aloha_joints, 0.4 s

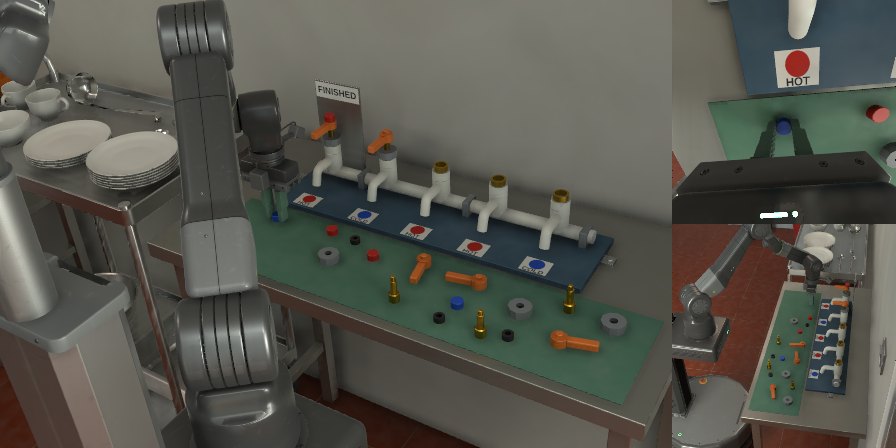R joints -40 56 69 0 55 40, 556 337 16, 0 0 -100, 0 -100 0, 21. Torso joints 452. Base. Camera -482 -611 894, 66 51 -55, 56 -82 -9
[-0.705, 0.982, 1.204, 0.001, 0.956, 0.704, 0.19, 0.452, 0.000, 0.000, 0.000]

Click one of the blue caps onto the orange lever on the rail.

[-0.692, 0.956, 1.192, 0.001, 0.994, 0.691, 0.08, 0.452, 0.000, 0.000, 0.000]
